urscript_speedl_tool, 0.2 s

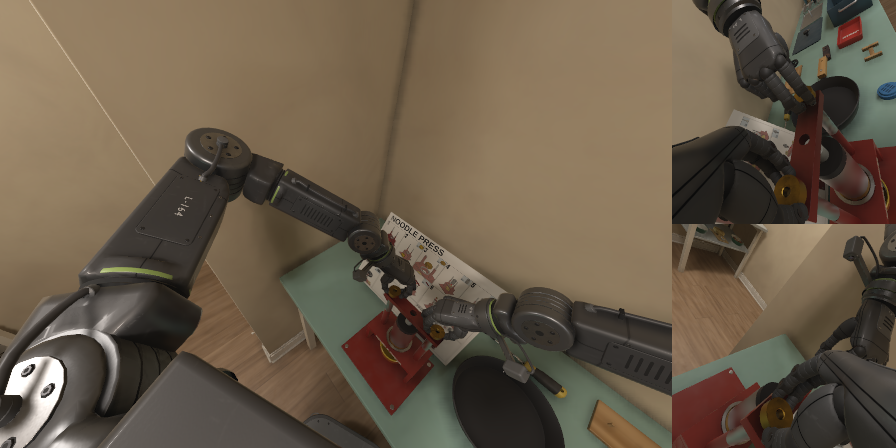R 225 513 186, 0 100 0, -83 1 56, 22, tips 12 23 104, 20 58 105, 5 58 105, -8 34 49, -18 33 44. L 146 514 284, -2 100 0, -97 -2 24, 23, tips 14 -22 104, 20 -58 105, 5 -58 105, -8 -34 50, -18 -33 45. Base. Camera 802, 0 70 71, 100 0 0

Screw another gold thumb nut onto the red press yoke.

speedl(in_tool([0.001, 0.002, 0.004, -0.01, 0.01, 1.54]), a=5) # right
rq_move(231) # right
set_thumb([0.000, 0.000, 0.000]) # right
set_index([0.000, 0.000, 0.000]) # right
set_middle([0.000, 0.000, 0.000]) # right
set_ring([0.000, 0.000, 0.000]) # right
set_little([0.000, 0.005, 0.000]) # right
speedl(in_tool([0.000, 0.003, 0.003, -0.01, 0.00, 1.58]), a=5) # left
rq_move(231) # left
set_thumb([0.000, 0.000, 0.000]) # left
set_index([0.000, 0.000, 0.000]) # left
set_middle([0.000, 0.000, 0.000]) # left
set_ring([0.000, 0.000, -0.005]) # left
set_little([-0.002, -0.005, -0.005]) # left
set_base([0.000, 0.000, 0.00])
